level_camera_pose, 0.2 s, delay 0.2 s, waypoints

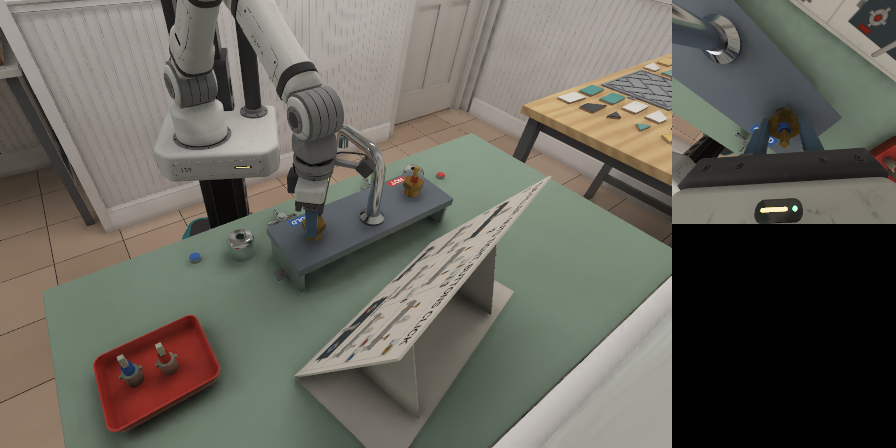R -18 487 523, 0 100 0, -12 0 -99, 39. Camera 1414, 3 68 73, 100 -5 0
R496622381500600500488500401039

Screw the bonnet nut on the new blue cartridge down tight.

R496622381500600500474500404000
